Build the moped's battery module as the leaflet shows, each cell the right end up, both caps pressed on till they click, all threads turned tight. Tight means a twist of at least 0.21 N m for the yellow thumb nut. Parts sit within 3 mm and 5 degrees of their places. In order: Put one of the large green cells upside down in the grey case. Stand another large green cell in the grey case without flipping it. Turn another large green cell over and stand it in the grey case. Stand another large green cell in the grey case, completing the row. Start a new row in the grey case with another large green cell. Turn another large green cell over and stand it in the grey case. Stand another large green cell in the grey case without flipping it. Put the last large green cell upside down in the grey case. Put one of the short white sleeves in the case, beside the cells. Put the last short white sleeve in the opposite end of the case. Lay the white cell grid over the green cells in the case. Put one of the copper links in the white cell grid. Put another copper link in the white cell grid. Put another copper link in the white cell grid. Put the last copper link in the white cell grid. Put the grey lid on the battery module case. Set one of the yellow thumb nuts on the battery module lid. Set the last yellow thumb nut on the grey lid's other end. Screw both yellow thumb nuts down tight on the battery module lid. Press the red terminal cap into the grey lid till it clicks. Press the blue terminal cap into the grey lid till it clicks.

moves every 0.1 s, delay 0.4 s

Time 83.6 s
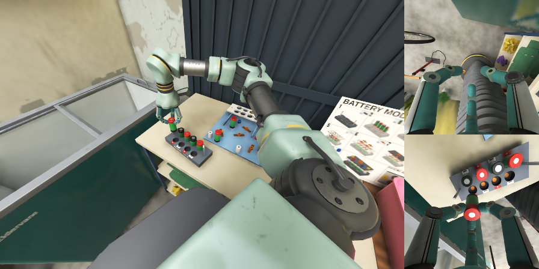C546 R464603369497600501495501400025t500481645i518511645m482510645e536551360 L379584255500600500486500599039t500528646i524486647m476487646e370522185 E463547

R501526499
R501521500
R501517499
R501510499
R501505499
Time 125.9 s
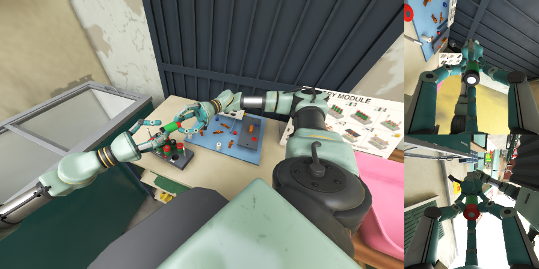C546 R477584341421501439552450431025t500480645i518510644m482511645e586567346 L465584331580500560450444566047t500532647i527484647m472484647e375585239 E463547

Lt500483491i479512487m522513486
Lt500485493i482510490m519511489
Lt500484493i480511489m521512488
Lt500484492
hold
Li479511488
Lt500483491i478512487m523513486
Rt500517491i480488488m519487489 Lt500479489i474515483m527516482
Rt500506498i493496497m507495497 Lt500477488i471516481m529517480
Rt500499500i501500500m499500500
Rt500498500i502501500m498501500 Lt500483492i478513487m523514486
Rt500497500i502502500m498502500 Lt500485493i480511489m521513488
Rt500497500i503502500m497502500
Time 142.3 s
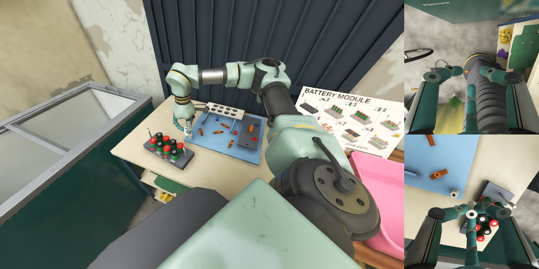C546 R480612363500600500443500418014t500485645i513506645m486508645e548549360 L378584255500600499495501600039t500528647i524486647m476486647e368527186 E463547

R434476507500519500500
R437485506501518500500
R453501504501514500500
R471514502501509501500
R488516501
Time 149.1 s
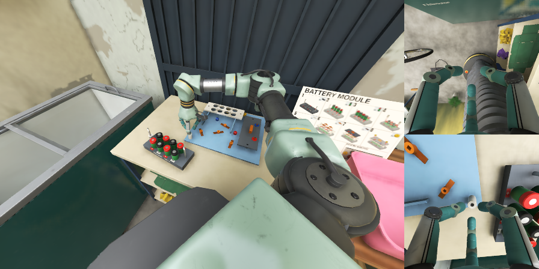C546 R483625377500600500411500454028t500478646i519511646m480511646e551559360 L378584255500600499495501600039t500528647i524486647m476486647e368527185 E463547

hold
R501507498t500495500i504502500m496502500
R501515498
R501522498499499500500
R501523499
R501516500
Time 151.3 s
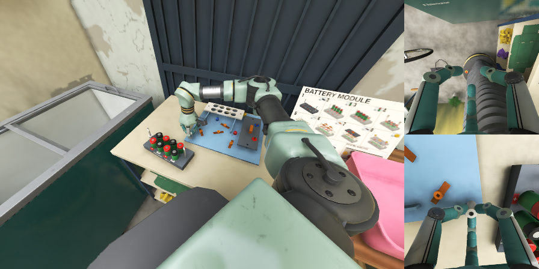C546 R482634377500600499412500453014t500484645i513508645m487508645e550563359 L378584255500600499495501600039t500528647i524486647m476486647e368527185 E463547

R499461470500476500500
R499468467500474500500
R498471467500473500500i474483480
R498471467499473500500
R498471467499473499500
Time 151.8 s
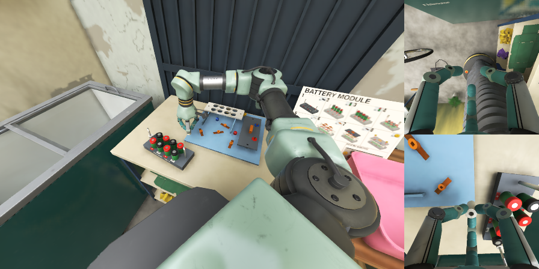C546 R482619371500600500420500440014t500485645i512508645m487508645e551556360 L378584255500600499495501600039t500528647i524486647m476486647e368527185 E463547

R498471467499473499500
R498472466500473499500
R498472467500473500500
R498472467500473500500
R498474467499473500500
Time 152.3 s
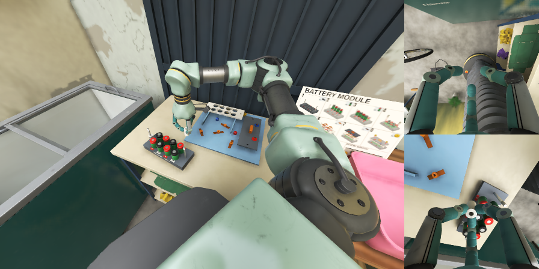C546 R481608359501600500446500416014t500485645i512508645m487508645e551549359 L378584255500600499495501600039t500528647i524486647m476486647e368527186 E463547

R499479469499475500500
R499495475499480500500
R500510483500486500500
R500515490
Rt500523487m525482481
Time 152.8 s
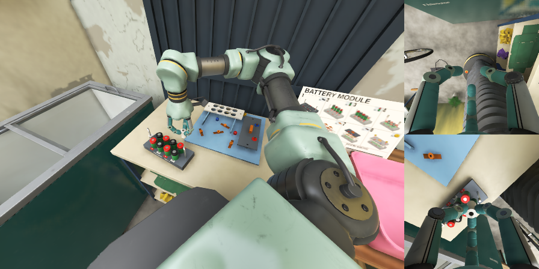C546 R480598346501600500480500402014t500485645i512508645m487508645e549541359 L378584255500600499495501600039t500528647i524486647m476486647e368527186 E463547

hold
hold
Ri475483481
hold
R502504500
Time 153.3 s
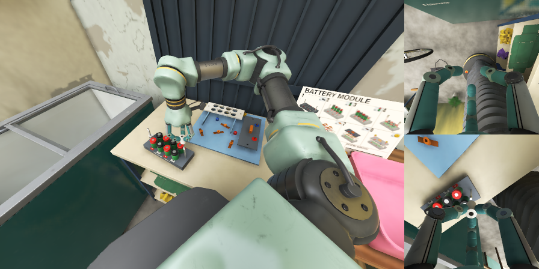C546 R479600340501600500496500400014t500484645i512508645m487508645e546541359 L378584255500600499495501600039t500528647i524486647m476486647e368527186 E463547

R502514500501500501500
R502523500
R502528499
R501532500
R501539499
R501545499e498526502
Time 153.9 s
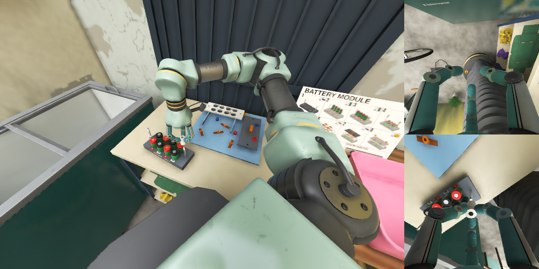C546 R479601341501600500496500400014t500484645i512507645m487507645e547542359 L378584255500600499495501600039t500528647i524486647m476486647e368527186 E463547

R501548499e497527501
R501544499e498524501
R501535499t500524486i476482481
R502523499
hold
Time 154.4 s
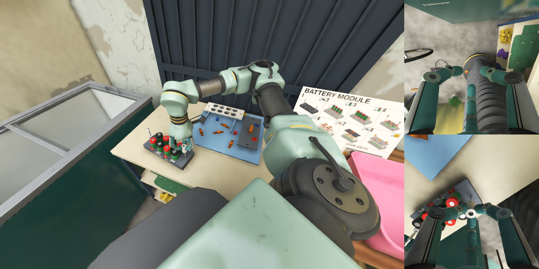C546 R479617341501600501496501400014t500484645i512507645m487507645e546551360 L378584255500600499495501600039t500528647i524486647m476486647e368527186 E463547

hold
hold
R501500499
hold
Rt500518490i481486487m520486487
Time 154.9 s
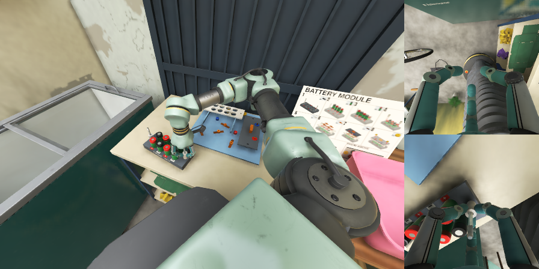C546 R480628340500600501496501400014t500484645i513507645m487507645e546557360 L378583255500600499495501600039t500528647i524486647m476486647e368527185 E463547

Rt500506497i493495496m507495496
Rt500499500i501500500m499500500
Rt500498500i502501500m498501500
Rt500498500i502501500m498501500
hold
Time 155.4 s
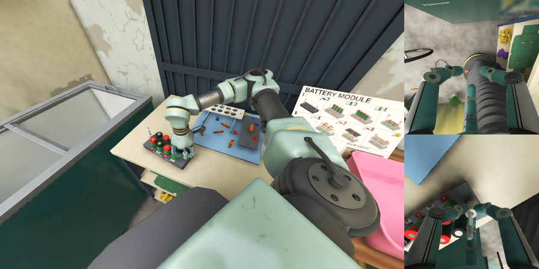C546 R479628340500600501496501400015t500484645i513507645m487507645e546557360 L378583255500600499495501600039t500528647i524486647m476486647e368527186 E463547

R501499500t500499500
hold
R501497500
R501487500
R501474500
R501456500i502501500m499501500
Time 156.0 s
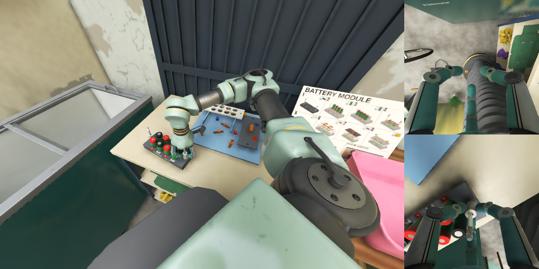C546 R480628340501600501496501400021t500481646i515508645m484509645e546557360 L378583255500600499495501600039t500528647i524486647m476486647e368527186 E463547

R501443499t500499501i503502501m498501501
R501442499t500498501i503502501m498502501
R501450498i502502501m498502501
R501468499500500500500
R501483499t500499500
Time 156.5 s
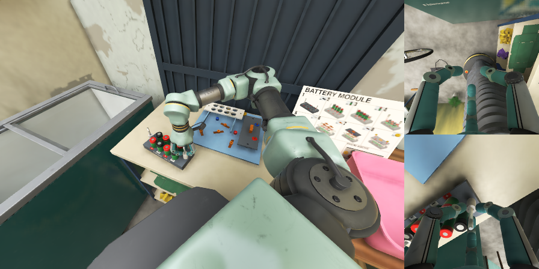C546 R480624341500600501496501400021t500480646i516508645m484509645e546554360 L378583255500600499495501600039t500528647i524486647m476486647e368527186 E463547

Rm499500500
Ri501500500
hold
hold
R510497505500501500500t500491500i507505500m493504500
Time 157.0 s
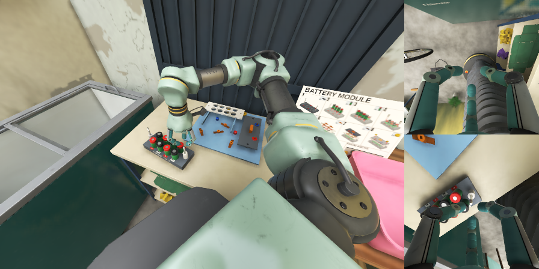C546 R480605341500600501496501400027t500478647i519511646m481511646e547544360 L378583255500600499495501600039t500528647i524486647m476486647e368527186 E463547

R521494511500503500500t500483500i515509500m485509500
R537491521500505500500t500477500i521512500m479512500
R550488528500507500500t500475500i523513500m477514500
R560486534500508500500t500474500i524514500m476514500
R564485536500509500500t500473500i524514500m476514500
R565485537500509500500t500477500i522513500m478513500
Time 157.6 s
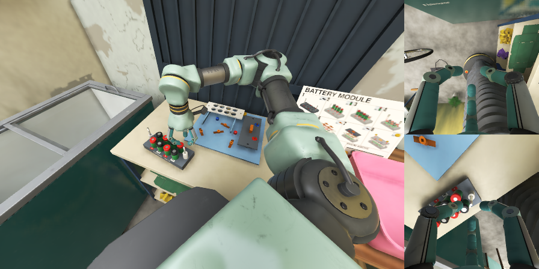C546 R482605342500600501495501400043t500469647i525515646m475514646e550544359 L378583255500600499495501600039t500528647i524486647m476486647e368527186 E463547

R565485536500509500500i515509499m485509499e558499475
R565485536500509500500t500492499
R564485536500509500500t500495499
R564485536500509500500
R564485536500509499500t500499500
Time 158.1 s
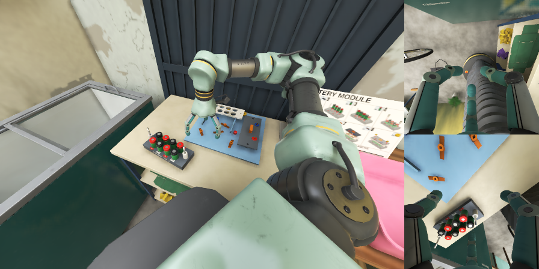C546 R502600354500600501484501401126t500428647i561536647m439536647e573543353 L378583255500600499495501600039t500528647i524486647m476486647e368527186 E463547

R565485536500509499500t500501500
R565485536500509499500
R564485536500509500500
R564484536500509500500
R564484536500509499500
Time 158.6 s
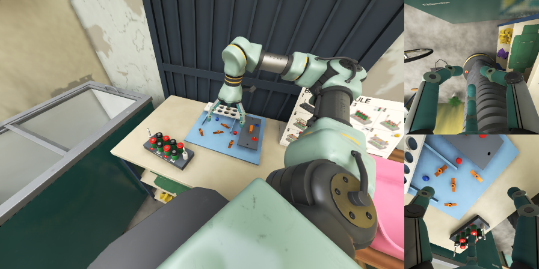C546 R527595369499600500473500404142t500419646i569540646m431540646e592545343 L378584255500600499495501600039t500528647i524486647m476486647e368527186 E463547

R564484536501508499500
R564484536501508499500
R564485536501509499500
R563484536500509499500
R561485534500509499500
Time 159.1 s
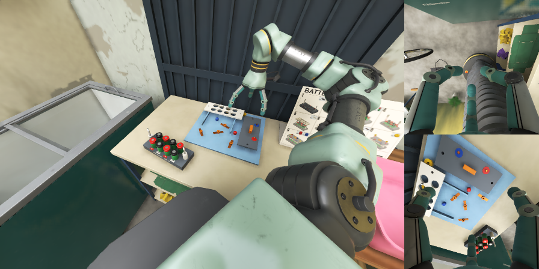C546 R550590383499600500462499407142t500420646i569540646m431540646e601548336 L378584255500600499495501600039t500528647i524486647m476486647e368527186 E463547

R553486529500507499500e486483510
R542489523501506499500
R526491514
hold
hold
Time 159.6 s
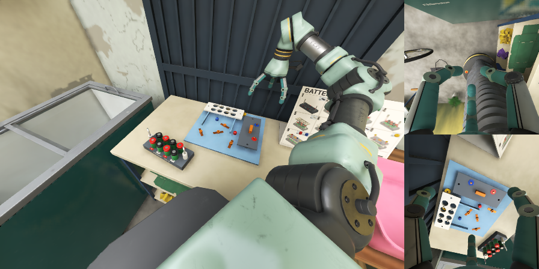C546 R577584399499600499451499413142t500420646i569540646m431540646e601547336 L378584255500600499495501600039t500528647i524486647m476486647e368527186 E463547

hold
hold
hold
hold
hold
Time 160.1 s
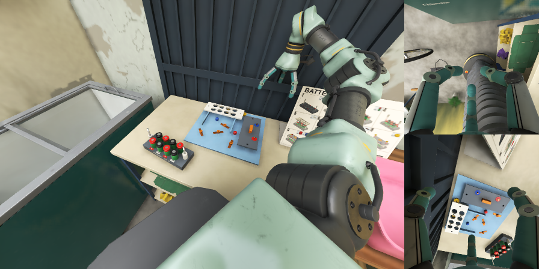C546 R588582405500600500446499416142t500420646i569540646m431540646e598543338 L378584255500600499495501600039t500528647i524486647m476486647e368527186 E463547

R499497498
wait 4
B504502504
B514507515
B527514530
B537521543
B542524549
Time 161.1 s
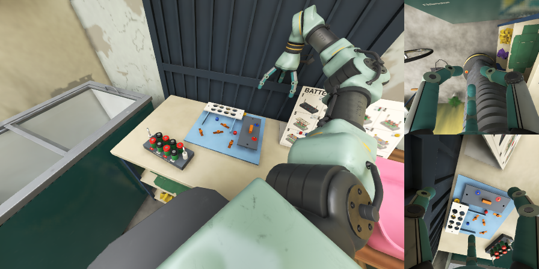C546 R588581405500600500446500416142t500420646i569540646m431540646e598543338 L378584255500600499495501600039t500528647i524486647m476486647e368527186 E463547

B541523546
B533518536
B519510521
hold
hold
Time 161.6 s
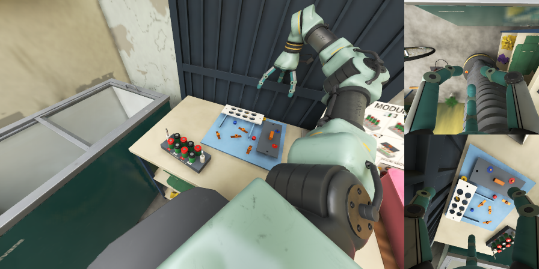C546 R587581405500600500446500416142t500420646i569540646m431540646e596542338 L376584255500600499495501600039t500528647i524486647m476486647e366527185 E463547

hold
hold
hold
hold
hold
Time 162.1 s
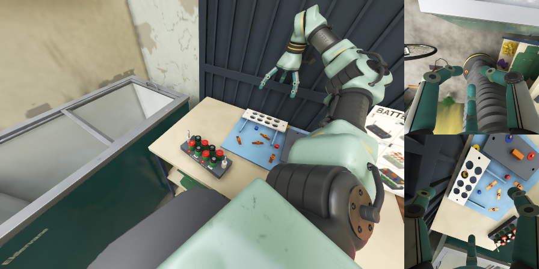C546 R589581404500600500446500416142t500420646i569540646m431540646e600543337 L379583254500600500495500600039t500528647i524486647m476486647e369527185 E463547

hold
hold
hold
hold
hold
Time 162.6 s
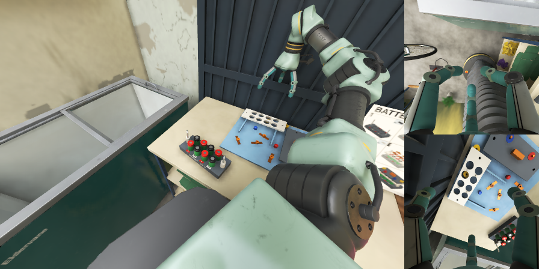C547 R588581405500600500446500416142t500420646i569540646m431540646e598542338 L378584255501600499495501600039t500528647i524486647m476486647e368527185 E463547

hold
R500509498
R501522498
R502541499
R501556500
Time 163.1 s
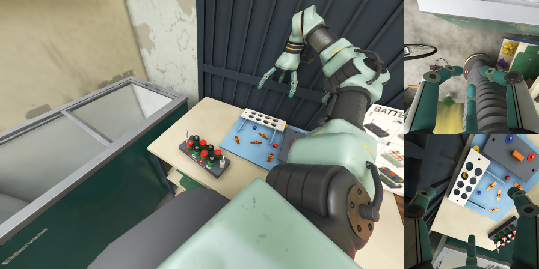C546 R588581405500600500446500416142t500420646i569540646m431540646e597543338 L378584255500600499495501600039t500528647i524486647m476486647e367527186 E463547

R501566501
R501571501
R501571501
R501569500
R501560500
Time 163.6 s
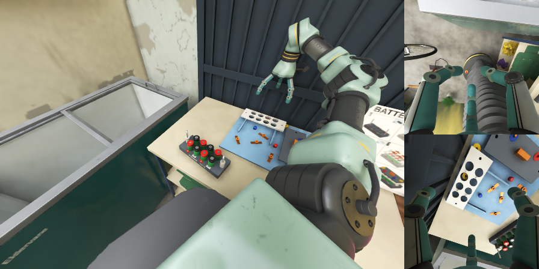C546 R588592406500600500446500416142t500420646i569540646m431540646e599547337 L378584255500600499495501600039t500528647i524486647m476486647e368527186 E463547

R501547500
R500529499
hold
hold
R500499498
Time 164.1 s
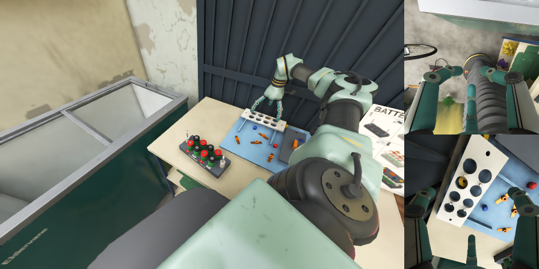C546 R588617406500600499446500416142t500420646i569540646m431540646e600554337 L378584255500600499495501600039t500528647i524486647m476486647e368527186 E463547

hold
hold
R500507498
R499515497
R499522497
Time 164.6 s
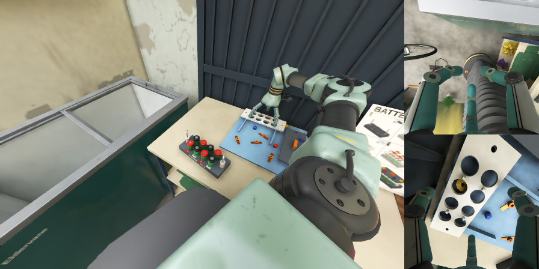C546 R588627406500600500446500416142t500420646i569540646m431540646e599555338 L378584255500600499495501600039t500528647i524486647m476486647e368527186 E463547

R499523498
R500517499
hold
hold
hold
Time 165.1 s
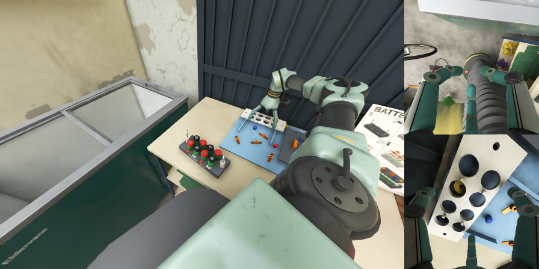C546 R588631406500600500446500416142t500420646i569540646m431540646e599556338 L378584255500600499495501600039t500528647i524486647m476486647e368527186 E463547

hold
Rt500505500i496497500m504497500
Rt500513500i489493500m511493500
Rt500512500
R499498498t500506501i490494500m510494500
Rt500495500i499499500
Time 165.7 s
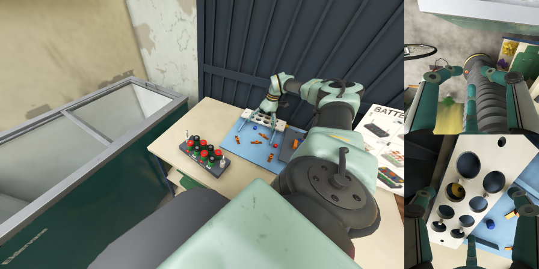C546 R588636406500600500446500416142t500420646i569540646m431540646e598557339 L378584255500600499495501600039t500528647i524486647m476486647e368527186 E463547

Rt500507503i487492502m512492502
Rt500521503i475484501m524485501
Rt500532502i464479497m531480498
R500497499t500532501i472479497m526480497
R499488498t500540497i476476493m523476494
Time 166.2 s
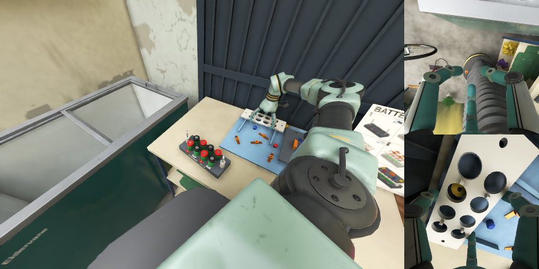C546 R588636406500600500446500416121t500427647i558534646m444533646e598557339 L378584255500600499495501600039t500528647i524486647m476486647e368527186 E463547

R495478496t500534498i486475494m517475494
R482466490500501500500t500529499i493476496m509477496
R467460482500502500500t500522501i504480498m498482498
R452463475500503500500t500519502i506487499m493488499
R443469471500503500500t500516503i507492500m492492500
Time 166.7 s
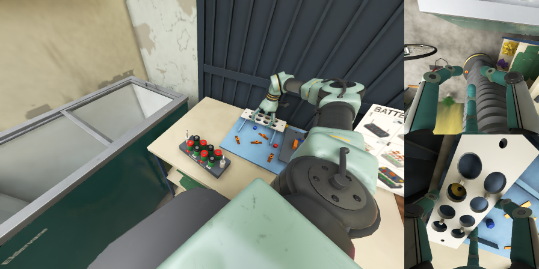C546 R588635406500600500446500416098t500429647i538532648m460531648e598557338 L378584255500600499495501600039t500528647i524486647m476486647e368527186 E463547

R438475469500503500500t500514503i508495500m492495500
R437478468500504500500t500512502i508496500m491496500
R436479467500504500500t500510502i509497500m491497500
R436479467500504500500t500509502i507497500m493497500e488491511 Le500499502
R436479467500503500500t500510502i505496500m495496500
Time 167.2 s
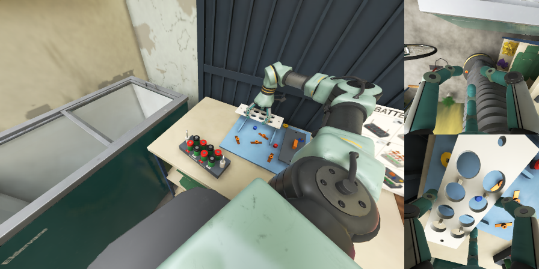C546 R573622399500600500444500417102t500426645i542530647m458530647e602555335 L378584255500600499495501600039t500528647i524486647m476486647e368527186 E463547

R436479467500503500500t500517502i501491499m498492499
R436479467499503500500t500522502i496485499m503486499
R436479467499504500500t500528501i487479498m512480498
R437479467499504501500t500525501i488479498
R439481468500504501500t500524502i492481499m507482499
